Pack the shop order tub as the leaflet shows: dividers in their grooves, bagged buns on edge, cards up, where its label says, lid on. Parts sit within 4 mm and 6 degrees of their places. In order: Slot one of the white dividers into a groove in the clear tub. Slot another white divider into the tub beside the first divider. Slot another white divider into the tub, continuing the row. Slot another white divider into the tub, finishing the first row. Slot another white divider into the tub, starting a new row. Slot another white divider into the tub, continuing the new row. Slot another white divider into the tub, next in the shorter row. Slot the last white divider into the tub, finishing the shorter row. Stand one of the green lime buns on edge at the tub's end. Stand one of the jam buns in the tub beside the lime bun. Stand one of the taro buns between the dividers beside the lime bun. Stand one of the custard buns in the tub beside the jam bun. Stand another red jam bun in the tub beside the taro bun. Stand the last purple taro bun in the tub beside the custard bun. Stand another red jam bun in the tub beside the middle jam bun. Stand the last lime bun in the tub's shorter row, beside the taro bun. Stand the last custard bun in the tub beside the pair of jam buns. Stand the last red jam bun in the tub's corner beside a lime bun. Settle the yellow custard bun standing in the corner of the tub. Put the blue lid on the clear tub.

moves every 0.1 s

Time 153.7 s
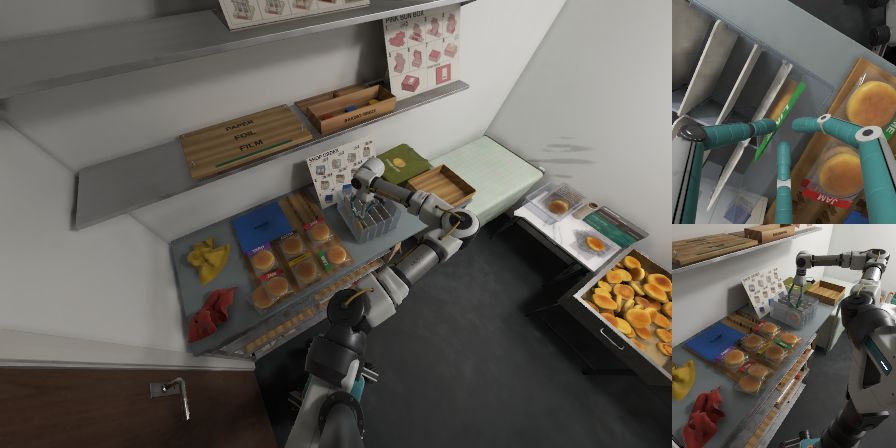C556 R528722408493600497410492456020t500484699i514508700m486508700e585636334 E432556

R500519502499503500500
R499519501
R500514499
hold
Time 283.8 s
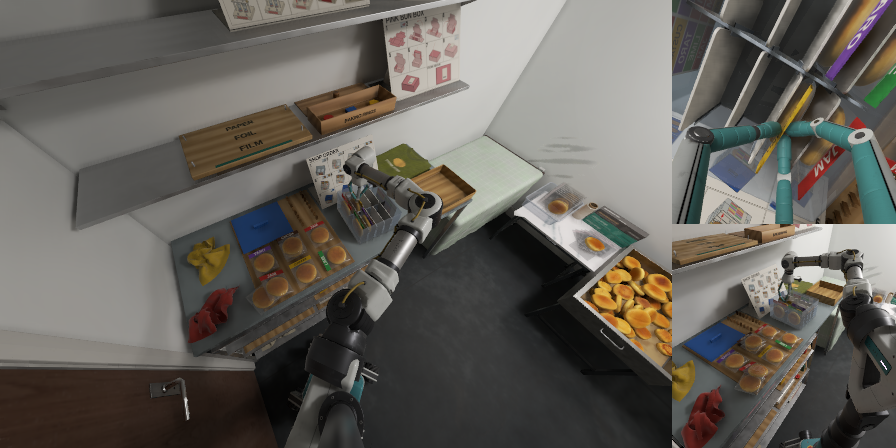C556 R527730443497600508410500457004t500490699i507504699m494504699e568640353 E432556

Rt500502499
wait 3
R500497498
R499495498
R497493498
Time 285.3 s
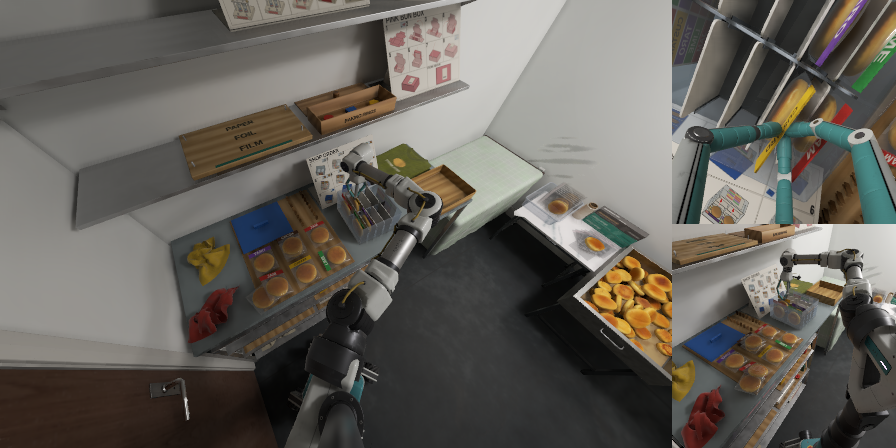C556 R524726443497600508410500457003t500491699i506504698m494504698e567640354 E432556

hold
hold
hold
hold
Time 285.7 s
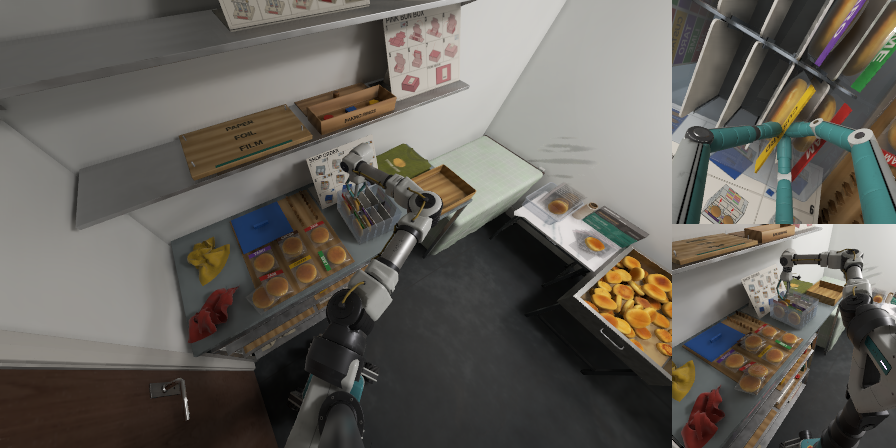C556 R524726443497600508410500457003t500491699i506504698m494504698e567640354 E432556

hold
hold
hold
hold
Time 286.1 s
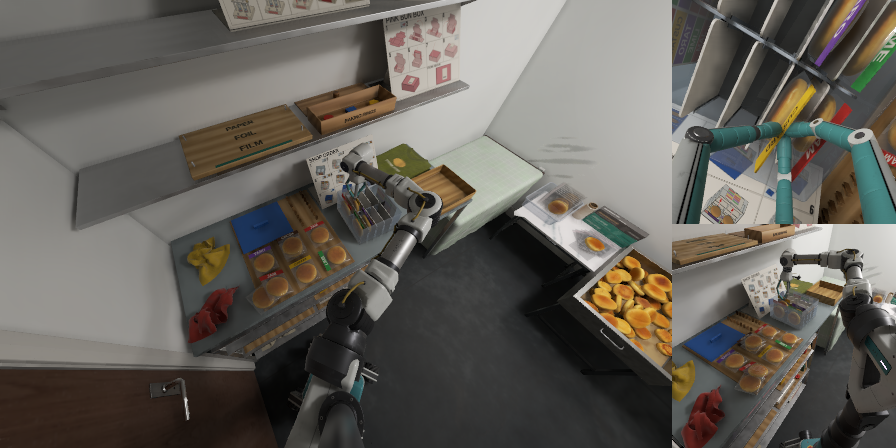C556 R524726443497600508410500457003t500491699i506504698m494504698e567640354 E432556

R500500499500498500500
R500502499500495500500
R500505499
R500506498
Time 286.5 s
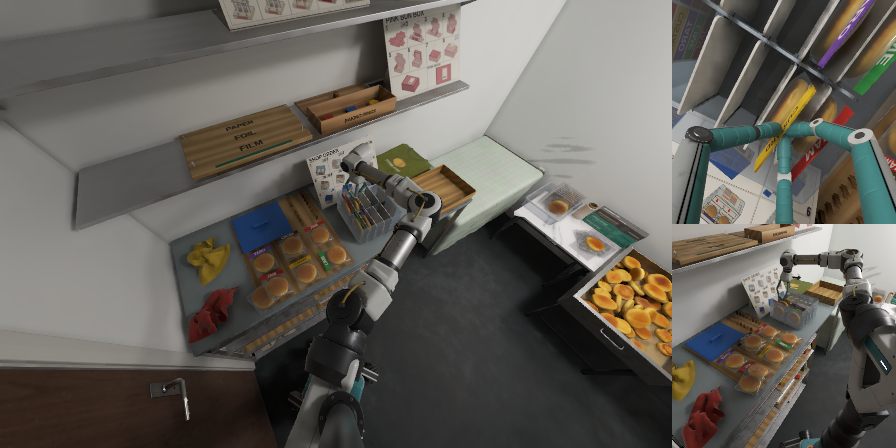C556 R524727443496600507411500454003t500491699i506504698m494504698e567640354 E432556

R500506498
R500504498
hold
R499501498
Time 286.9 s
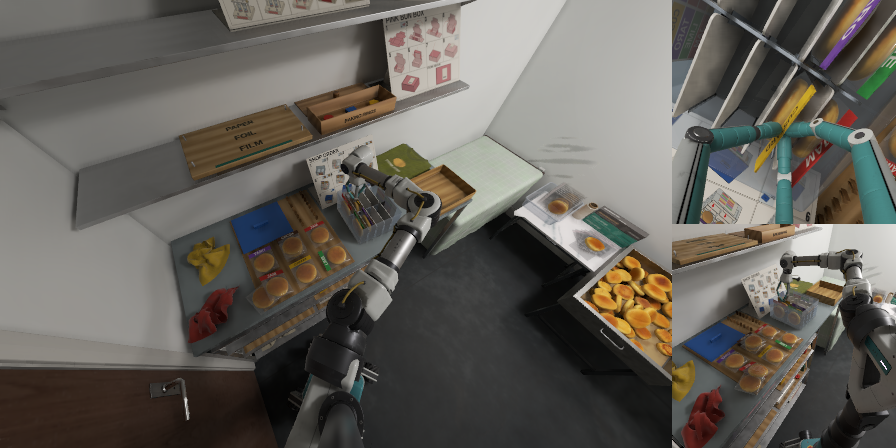C556 R524729443496600507412500453003t500491699i506504698m494504698e567641354 E432556

hold
hold
R500498499
hold
hold
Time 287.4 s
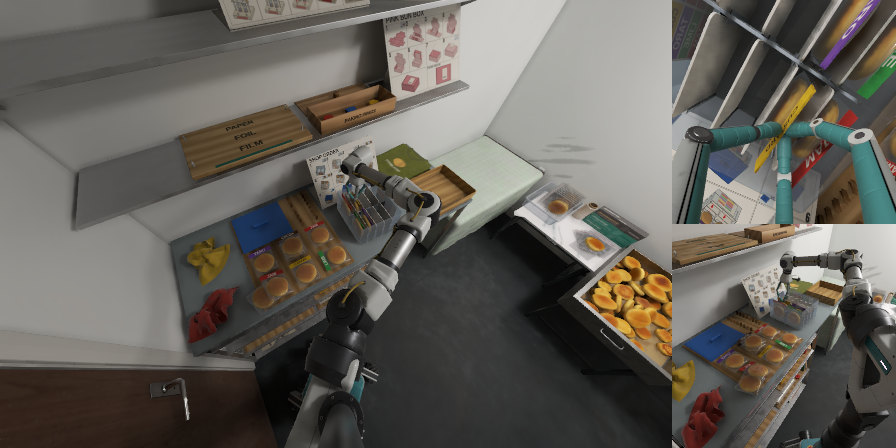C556 R524729443496600507412500453003t500491699i506504698m494504698e567641354 E432556

hold
Rt500501500i500499500m501499500
R500499498t500498500i503501500m497501500
Rt500494501i507504501m493503501
Rt500494501i507504501m492504501
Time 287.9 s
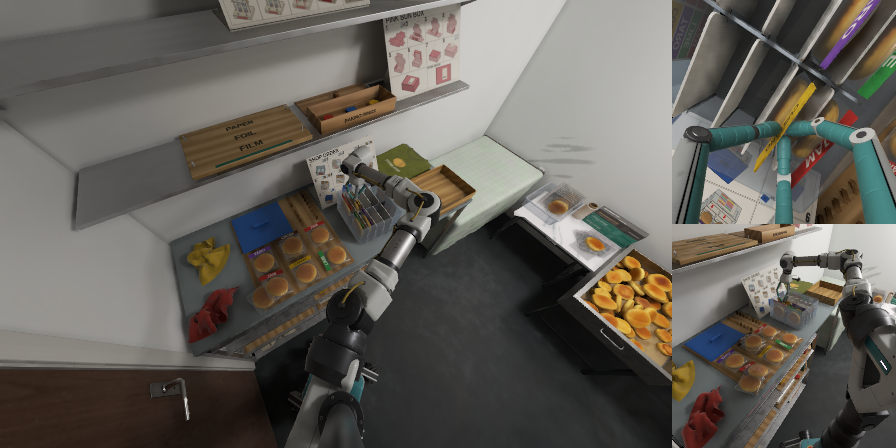C556 R524729443496600507412500453009t500488699i509505699m491505699e567641354 E432556

Ri505503501
Rt500498500
hold
hold
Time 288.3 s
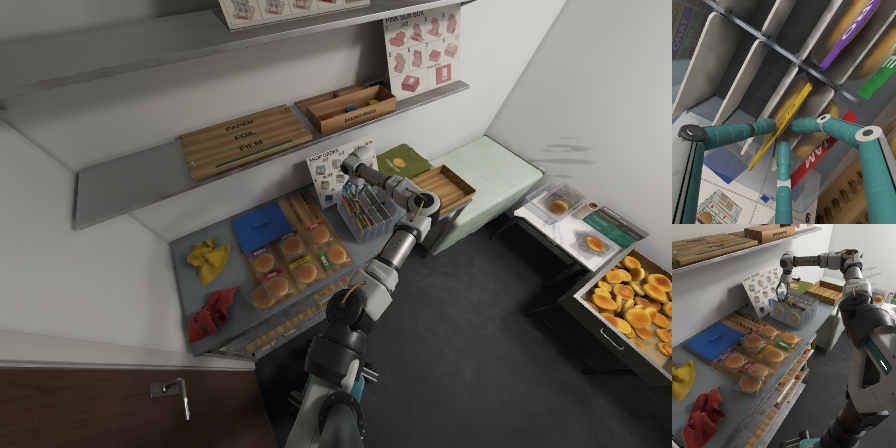C556 R524729443496600507412500453020t500484700i514508699m486508700e567641354 E432556

R500497499
R500495498
R500492498
R500487498e499505501
